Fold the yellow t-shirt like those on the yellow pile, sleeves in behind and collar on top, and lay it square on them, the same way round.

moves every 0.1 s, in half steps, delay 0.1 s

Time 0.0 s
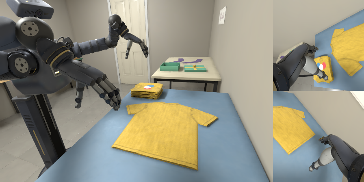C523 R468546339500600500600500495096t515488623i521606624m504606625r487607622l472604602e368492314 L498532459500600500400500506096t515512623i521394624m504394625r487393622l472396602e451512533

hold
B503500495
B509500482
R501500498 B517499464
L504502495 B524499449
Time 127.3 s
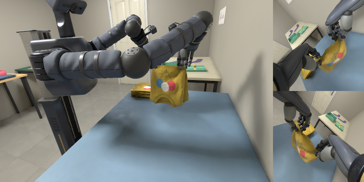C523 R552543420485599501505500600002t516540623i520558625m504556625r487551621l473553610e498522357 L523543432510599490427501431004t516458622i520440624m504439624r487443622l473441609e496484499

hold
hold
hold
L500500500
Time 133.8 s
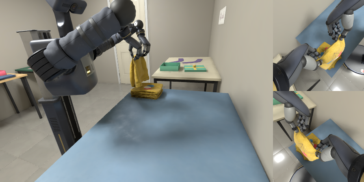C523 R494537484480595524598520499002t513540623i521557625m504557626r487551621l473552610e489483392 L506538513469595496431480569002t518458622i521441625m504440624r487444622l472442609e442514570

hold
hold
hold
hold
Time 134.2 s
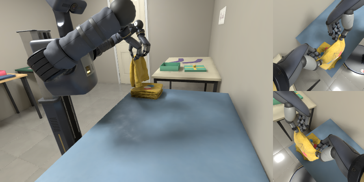C523 R494537484480595524598520500002t513540623i521557625m504557626r487551621l473552610e489483392 L506538513469595496431480569002t518458622i521441625m504440624r487444622l472442609e442514570

hold
hold
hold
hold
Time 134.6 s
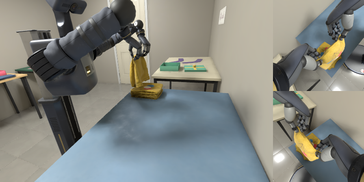C523 R494537484480595524598520500002t513540623i521557625m504557626r487551621l473552610e489483392 L506538513469595496431480569002t518458622i521441625m504440624r487444622l472442609e442514570

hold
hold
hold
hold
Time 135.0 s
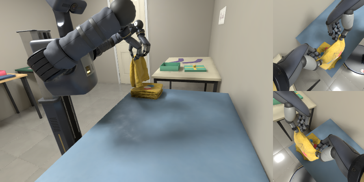C523 R494537484480595524598520500002t513540623i521557625m504557626r487551621l473552610e489483392 L506538513469595496431480569002t518458622i521441625m504440624r487444622l472442609e442514570

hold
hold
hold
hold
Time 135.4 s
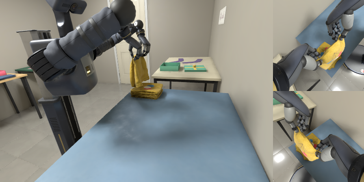C523 R494537484480595524598520500002t513540623i521557625m504557626r487551621l473552610e489483392 L506538513469595496431480569002t518458622i521441625m504440624r487444622l472442609e442514570

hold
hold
R496500500500500504500 L495498502504502501500
R491502501500500506500 L491496505505502504500
R488502504502500507500e499500502 L490496505506500507500
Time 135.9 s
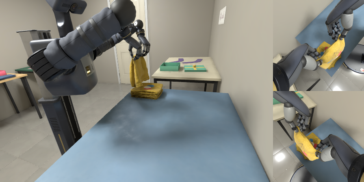C523 R493537484478595524597522500002t513540623i521557625m504557626r487551621l473552610e490483392 L505538513468595498432478570002t518458622i521441625m504440624r487444622l472442609e442514570

R485500505505500510500e496494499 L485498505505500509500
R483498506504500512500e496492499 L482500508504502512500
R480498507506500513500e498496499 L480500507506500513500
R477500508506500513500e503504499 L479502509507500516500
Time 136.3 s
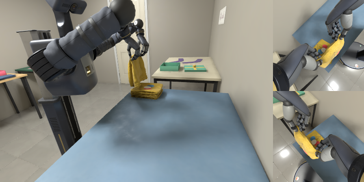C523 R490537485472592526596529500002t513540623i521557625m504557626r487551621l473552610e489482392 L502537515462593501433472569002t518458622i521441625m504440624r487444622l472442609e442514570

R477502508507500516500e506512500 L477502508507500516500
R477504510507500516500e507512498 L477502508507500516500
R477504510507500516500e503504499 L475504509507500516500
R475504509507500516500e500498496 L475504509507500516500
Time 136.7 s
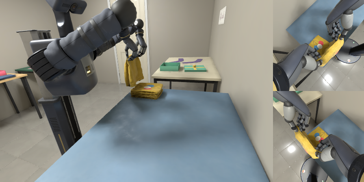C523 R484538488461587531592540502002t514540623i521556625m504557626r487551621l473552610e490484392 L496538517451587506438459567002t518458622i521441625m504441624r487444622l472442609e443514570

R477506508507500516500e501500498 L477506510505500515500
R480508507505500515500 L480508507505500515500
R483508506505500515500 L482508508505500515500
R483508506506500513500 L484508507506500513500
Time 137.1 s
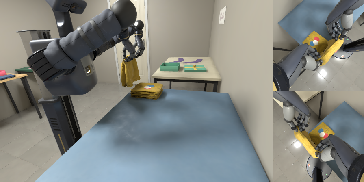C523 R479539490452580535586550504002t514540623i521556625m504557626r487551621l473552610e490484391 L491539519441580510442450565002t518458622i521441625m504441624r487444622l472442609e442514570

R485508505505500510500 L485510505505500510500
R488508504503500508500 L488508504503500508500
R490508503502500505500 L492506503502500505500
hold
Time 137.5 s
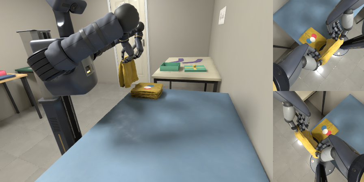C523 R476540491446575538583556506002t514540623i521556625m504557626r487551621l473552610e492488391 L488541521436576512446444563002t518458622i521441625m504441624r487444622l472442609e442514570

hold
L498500499502500501500
hold
hold
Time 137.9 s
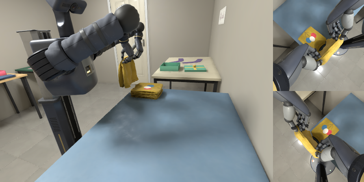C523 R475541491445575538582557506002t514540623i521556625m504557626r487551621l473552610e492489391 L487541521435575513447443562002t518458622i521441625m504441624r487444622l472442609e442514570

hold
hold
hold
hold
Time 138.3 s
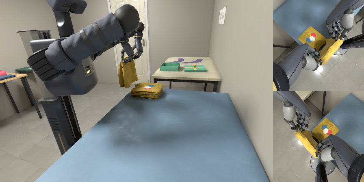C523 R475541491446575538582557506002t514540623i521556625m504557626r487551621l473552610e492489391 L487541521435575513447443562002t518458622i521441625m504441624r487444622l472442609e442514570

hold
hold
hold
hold
R500506500502500501500 L501504498497500501500
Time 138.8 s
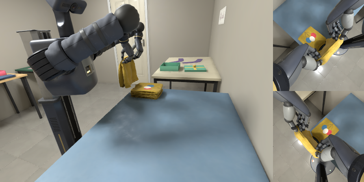C523 R475541491446575538582557506002t514540623i521556625m504557626r487551621l473552610e492489391 L487541521435575513447443562002t518458622i521441625m504441624r487444622l472442609e442514570

R500512500 L501510496
R498516499 L501514498
R498516499 L499516497
R498516499 L499518497
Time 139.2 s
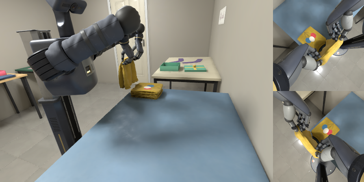C523 R475544491445574538582557506002t514540623i521556625m504557626r487551621l473552610e493490391 L487543521434575512447443563002t518458622i521441625m504441624r487444622l472442609e442515570

R501518498 L501520498
R506522496 L505522498
R511522494 L510522495
R516516493 L516516493
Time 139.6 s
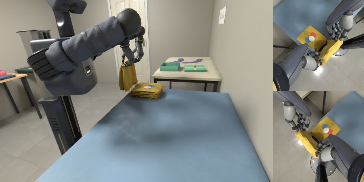C523 R475548491445574538582557506002t514540623i521556625m504557626r487551621l473552610e494492391 L488547520434574512447443563002t518458622i521441625m504441624r487444622l472442609e442516570

R521510491 L521510489
R526506489 L526504489
R531504486 L530502488
R534502485 L533502487
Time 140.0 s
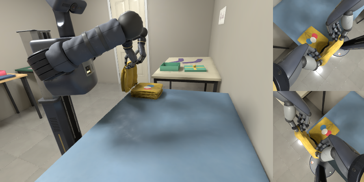C523 R481550489445574538582557506002t514540623i521556625m504557626r487551621l473552610e495494389 L493550518434574512447443563002t518458622i521441625m504441624r487444622l472442609e446515569

R531502486e502502484 L532502485e530484488
R531502486 L532502485
R534502485502502501500 L534502485500500500500
R534504485501502503500 L533504487
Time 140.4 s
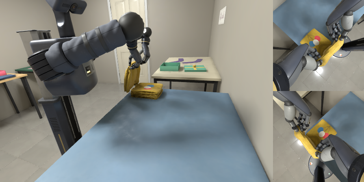C523 R488551486445574539582557506002t514540623i521556625m504557626r487551621l473552610e496496385 L500551515434574512447443563002t518458622i521441625m504441624r487444622l472442609e453512567

R534506485 L534506485501500503500
R531508486501500503500 L531508486
R531510486 L531508486501500503500
R531512486500500504500 L531510486503500503500
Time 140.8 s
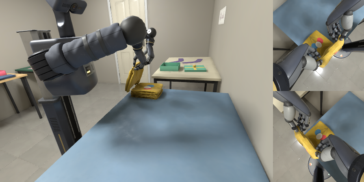C523 R495553483444573540581559506002t514540623i521556625m504557626r487551621l473552610e497499381 L508552512433573512448442563002t518458622i521441625m504441624r487444622l472442609e460511563

R531512486502500505500 L529514486502500505500
R529514488502500505500 L529516488502500505500
R526514489503500503500 L526516489
R523516490503500503500 L523514490501500503500
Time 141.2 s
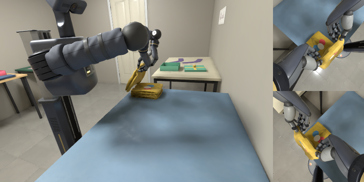C523 R502555480441570541578562507002t514540623i521556625m504557626r487551621l473552610e498504378 L514555509430570514451439562002t518458622i521441625m504441624r487444622l472442609e468511558

R523516490500500504500 L521514491502500505500
R521516491500500504500 L521516491
R518516492503500503500e502510494 L521516491501500503500
R516516493503500503500 L516516491503500503500
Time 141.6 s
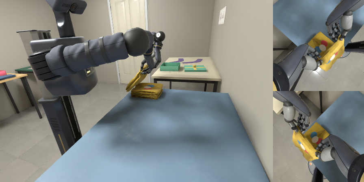C523 R507559478439568542577564508002t514540623i521556625m504557626r487551621l473552610e499508376 L519559507428568515452437561002t518458622i521441625m504441624r487444622l472442609e474511554

R514514492500500504500 L514514492503500503500
R514512492 L513512494501500503500
R513512494501500503500 L512512496501500503500
R510512495 L510510497501500503500
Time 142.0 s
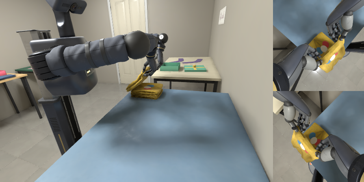C523 R510562476437566542575566509002t514540623i521556625m504557626r487551621l473552610e500511375 L522562505426566515454435560002t518458622i521441625m504441624r487444622l472442609e478512551

R508508497501500503500 L508508497
L503504497
R500500500
hold
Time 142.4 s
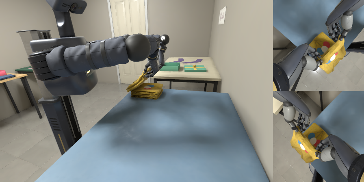C523 R511563476436564543574567509002t514540623i521556625m504557626r487551621l473552610e500513375 L524563505426565516455434560002t518458622i521441625m504441624r487444622l472442609e480513549

L500500500499500502500
Le501490496
hold
hold
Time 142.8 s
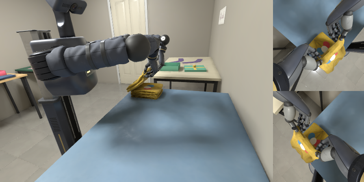C523 R511564476436564542574567509002t514540623i521556625m504557626r487551621l473552610e500513375 L524563505425565516455434560002t518458622i521441625m504441624r487444622l472442609e480512549

hold
hold
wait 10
R505504498 L505504498502500501500
R511510494502500501500 L510508497
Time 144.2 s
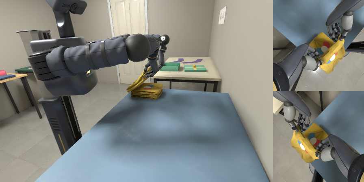C523 R511563476436564542574567509002t514540623i521556625m504557626r487551621l473552610e500513375 L524563505425565516455434560002t518458622i521441625m504441624r487444622l472442609e480511549

R516514491501500503500 L513514494503502503500
R518516492501500503500 L516518491
R518520492503500503500 L521520491501500503500
R521524491502500505500 L523522492501500503500
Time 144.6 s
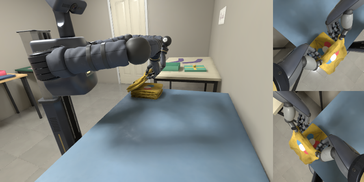C523 R514566475436563543573568510002t514540623i521556625m504557626r487551621l473552610e500516375 L526566504424563517457432559002t518458622i521441625m504441624r487444622l472442609e483513546

R523526490 L523526490502500505500
R525528491501500503500 L523528490
R525530491500500504500 L523530490501500503500
R523530490500500504500 L525530491501500503500
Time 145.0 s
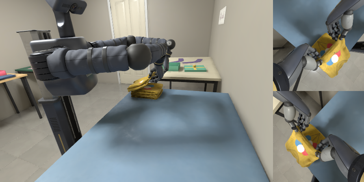C523 R519572473434561544571570511002t514540623i521556625m504557626r487551621l473552610e500521374 L531572502422561518459430558002t518458622i521441625m504441624r487444622l472442609e488516540

R521532491501500503500 L523532490503500503500
R521532491503500503500e500518504 L521532491503500503500
R519530490 L518530492501500503500
R518528492501500503500 L516528493501500503500
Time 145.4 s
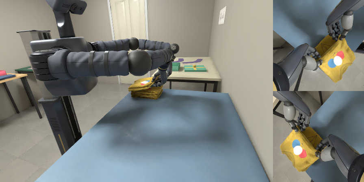C523 R524579471432558544568572512002t514540623i521556625m504557626r487551621l473552610e500526375 L536579500421558519461428557002t518458622i521441625m504441624r487444622l472442609e494520532

R513526494501500503500 L513526494501500503500e515510472
R510524495501500503500 L510524495501500503500
R508518497501500503500 L509520495501500503500
R505516498 L506516496
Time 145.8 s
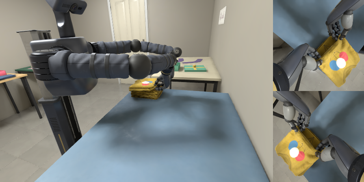C523 R527585469430556545567573513002t514540623i521556625m504557626r487551621l473552610e500530377 L540584498419556519462427557002t518458622i521441625m504441624r487444622l472442609e497523526

hold
hold
hold
L500500500
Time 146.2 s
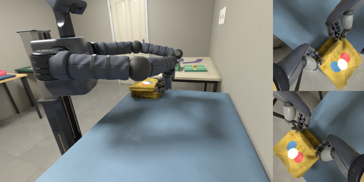C523 R528587469430555545566574513002t514540623i521556625m504557626r487551621l473552610e500532377 L540587498419555519463426556002t518458622i521441625m504441624r487444622l472442609e498525524

hold
hold
hold
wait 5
R503502499501500503500 L502500501501500503500
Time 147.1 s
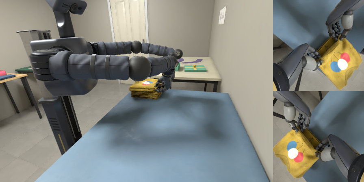C523 R528587469430555545566574513002t514540623i521556625m504557626r487551621l473552610e500531377 L540587498419556519463426556002t518458622i521441625m504441624r487444622l472442609e498525524

R503502497 L503502499501498503500
R506504496501498503500 L503504497501498503500
R509504495499496502500 L505504498501498503500
R508506497499496502500 L506506496501498503500
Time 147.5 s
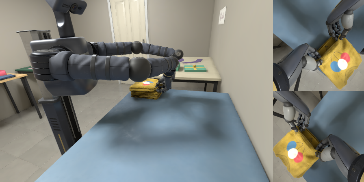C523 R529587468429554545565575514002t514540623i521556625m504557626r487551621l473552610e500532378 L541587498418554519464425555002t518458622i521441625m504441624r487444622l472442609e499526522

R508506497501498503500 L506506496499496502500
R506506496501498503500 L503506497
R506506496 L503506497502498501500
R505504498502498501500 L503506499
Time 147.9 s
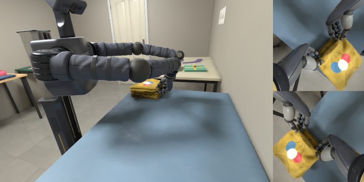C523 R531589467427552543563576515002t514540623i521556625m504557626r487551621l473552610e499534380 L542589497417553517463425554002t518458622i521441625m504441624r487444622l472442609e500528519

R505504498 L503504499501498503500
R503502497500498500500
R501500498
hold
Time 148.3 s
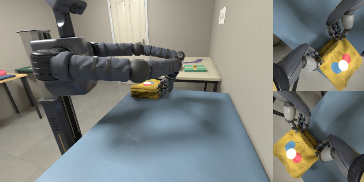C523 R532589467426552543563576517002t514540623i521556625m504557626r487551621l473552610e499535381 L543589497416551516464424553002t518458622i521441625m504441624r487444622l472442609e500529517

hold
L500500500
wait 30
Rt503514495i500492497m501494498r500501500l500501500 L500498500t499490496i499507497r500499500
R500498500t502503498i500500499m500501499r500508501l499508501 L500498500499500497500t498500499i500500499m501497500r500494500l499494500
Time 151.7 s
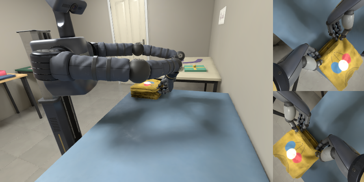C523 R531589467426552543563576517002t514540623i521556625m504557626r487551621l473552610e499535381 L543589497416552516463424553002t518458622i521441625m504441624r487444622l472442609e500529517

R500496500t501489501i500511501m500511500r500517501l499515500 L500496500t497514502i500491501m500490501r501492499l499488500
R503494499t501482501i500516500m500513499r500520501l500518500 L500494500t497520502i500487501m500488501r501488500l500485500
Rt500481502i500515501m500513500r500514499l501511499 L501494498t498520502i500488501m500490501r500490500l501489500
R503496499t500489501i500507500m500507500r500507499l501509499 L503496499t500511501i500494500m500495500r500491500l501494500
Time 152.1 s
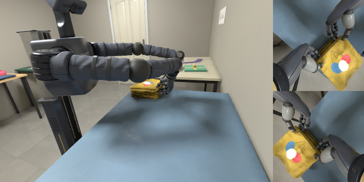C523 R532588467426552543563576516025t515528624i521568625m504568625r487569622l472569610e499534381 L543588497417553516462424554027t515472624i521431626m504430625r488434622l472429609e500528518

Rt500496500 L503496499t500504500
R503496499 L503498499
R505498498498500499500 L506498496499500497500t500499500
R508498497497500497500 L509498495
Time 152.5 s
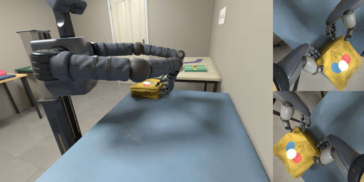C523 R533588467426552543563576516036t515521624i521572626m504573625r487573621l473575609e499534381 L543588496417553516462425554037t515479624i521428625m504427625r488427621l473426609e500528517

R513498494497500492500 L513498494497500492500
R518498492496500488500 L518498492496500488500
R523498490495500485500 L523496492495500485500
R526496489494500483500 L526498489494500483500
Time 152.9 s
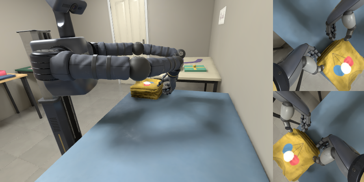C523 R535588465429557541567573515036t515521624i521572626m504573625r487573621l473575609e500533381 L546588495420558515458428555036t515479624i521428625m504427625r488427621l473426609e501528517

R529496488493500480500 L529496488493500480500
R529494488493500480500 L529492488493500480500
R529488488492500477500 L528488489492500477500
R527484487492500476500t500496500i500504500m500504500r500504500l500504500 L526484489492500476500t500504500i500496500m500496500r500496500l500495500
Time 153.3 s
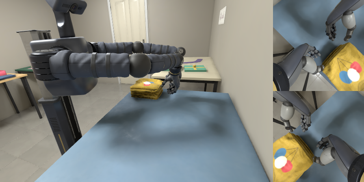C523 R543587462439570537578562511036t515521624i521572626m504573625r487573621l473575609e500529380 L554587492430571511448439559036t515479624i521428625m504427625r488427621l473426609e500526518

R520482487494500483500t500488500i500512500m500512500r500512500l500509500 L518486492494500483500t500512500i500488500m500488500r500488500l501490500e493482519
R512484481494500489500t500489500 L510488495495502490500m500489500l501492500
R508480473495500491500l501505500 L510488497497502490500l500495500
R507478466495500491500l500503500 L510484497498502488500l499496500
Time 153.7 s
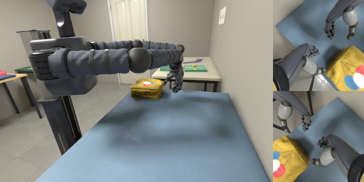C523 R547584458449579533585552508057t515511624i521583626m504583625r487584621l473583609e500524378 L558584490439579508441448562057t515489625i521417626m504417625r488417621l473417610e499523521

R500474461493500491500e500464468 L509480499499502487500
R496472455492500488500l500502500 L509478499500502485500
R492468450491500486500 L507474498498502484500
R488468444489500485500l500501500 L507470498496502483500
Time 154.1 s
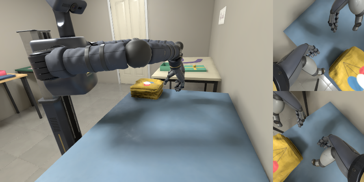C523 R547578449456585529589545505060t515509624i521584626m504584625r487585621l473586609e500517369 L560580490448585508437456564060t515490624i521416625m504416625r488415621l472413610e497520525

R485470440489500485500 L506468502497502481500
R480470441489498485500 L504468501497504480500
R476468441489498485500e479460444 L501468503497504480500
R476470441489500485500e476458447 L499468502497502481500
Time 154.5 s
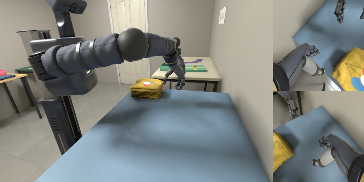C523 R544571436466592521594534502060t515509624i521584625m504584625r487585621l473587609e497509357 L562574490461592507433467567060t515490624i521416625m504416625r488415621l472413610e494517532

R475472443489500485500e476466452 L499468504498502482500
R474474445490500487500e473468453 L499470504498504482500
R477478448490500487500 L499472504498504484500
R480478453492498488500 L496474505497502486500
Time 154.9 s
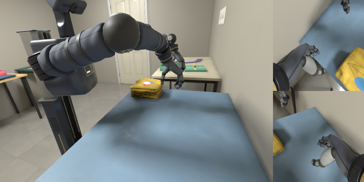C523 R539566423477596514597523499060t515509624i521584625m504584625r487585621l472587609e491501345 L563567491475597506431478569060t515490624i521416625m504416625r488415621l472413610e489514539

R479480460492498488500 L496476505497502486500
R482484465493500491500 L497480503498502488500e479488520
R486488471494500493500 L495484502499502491500
R488490476496500494500 L497488501498500493500
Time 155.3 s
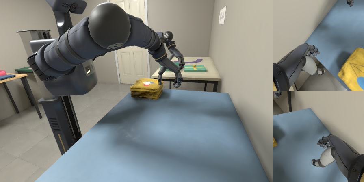C523 R535562414485599508599515499060t515509624i521584626m504584625r487585621l472587609e485497337 L562562492484599505430486570060t515490624i521416625m504416625r488415621l472413610e485512544

R492494486 L500494500
hold
hold
hold
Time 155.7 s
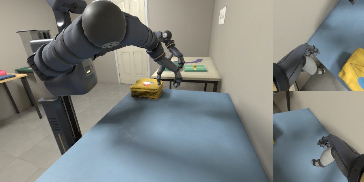C523 R534561411487599507599513498060t515509624i521584626m504584625r487585621l472587609e483496335 L562561492487599504430488570060t515490624i521416625m504416625r488415621l472413610e483511545

hold
hold
hold
hold
